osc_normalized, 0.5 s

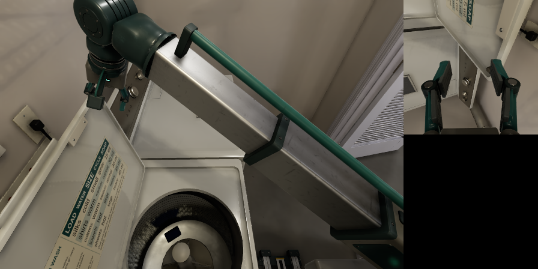R 425 762 1370, 20 41 -89, -13 91 39, 55. Base. Camera 33 517 1669, 68 2 -74, 0 -100 -2

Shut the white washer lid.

[0.083, 0.257, 0.131, 0.042, 0.036, -0.114, -0.14, 0.000, 0.000, 0.000]
